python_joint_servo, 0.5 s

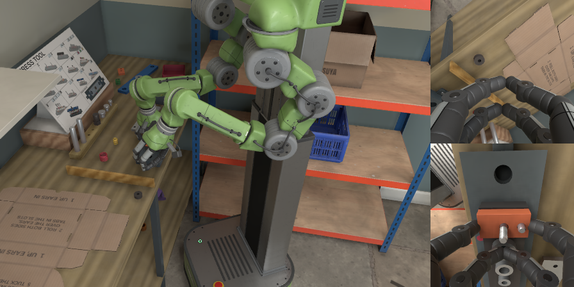R joints -9 -54 74 79 42 -136 88, 309 -200 65, -13 -17 -98, 86 -50 -3, 51, tips 19 -31 146, 18 36 146, -18 6 145, -18 -3 145. L joints -20 -55 68 107 144 111 8, 399 81 193, 45 -16 -88, 83 44 34, 0, tips 18 10 146, 18 -3 146, -18 -6 146, -18 7 146. Torso joints 762. Base. Camera 528 1002 985, -29 -73 -62, -94 34 3
right.servo_j([-0.151, -0.938, 1.284, 1.372, 0.741, -2.379, 1.539])
right.gripper.move(0.051)
right.move_thumb(0.019, -0.031, 0.146)
right.move_index(0.018, 0.036, 0.146)
right.move_middle(-0.018, 0.006, 0.145)
right.move_ring(-0.018, -0.003, 0.145)
left.servo_j([-0.352, -0.964, 1.188, 1.861, 2.515, 1.931, 0.148])
left.gripper.move(0.000)
left.move_thumb(0.018, 0.010, 0.146)
left.move_index(0.018, -0.003, 0.146)
left.move_middle(-0.018, -0.006, 0.146)
left.move_ring(-0.018, 0.007, 0.146)
torso.move(0.762)
base.move(0.000, 0.000, 0.000)

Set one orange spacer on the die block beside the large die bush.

right.servo_j([-0.150, -0.938, 1.286, 1.373, 0.743, -2.380, 1.538])
right.gripper.move(0.094)
right.move_thumb(0.019, -0.061, 0.143)
right.move_index(0.018, 0.052, 0.146)
right.move_middle(-0.018, -0.037, 0.110)
right.move_ring(-0.018, 0.039, 0.109)
left.servo_j([-0.352, -0.965, 1.185, 1.862, 2.516, 1.928, 0.149])
left.move_thumb(0.018, 0.008, 0.146)
left.move_index(0.018, 0.001, 0.145)
left.move_middle(-0.018, -0.003, 0.145)
left.move_ring(-0.018, 0.004, 0.145)
